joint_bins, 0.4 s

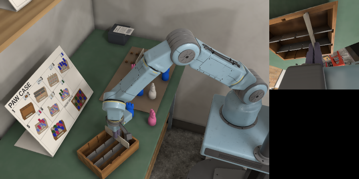R joints -35 47 -5 95 -6 45 38, 531 292 883, 0 0 -100, -39 -92 0, 2. Torso joints 542. Base. Camera 202 998 1866, 24 -69 -68, -94 -34 1

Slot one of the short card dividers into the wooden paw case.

128 132 128 128 130 124 129 0 128 128 128 128
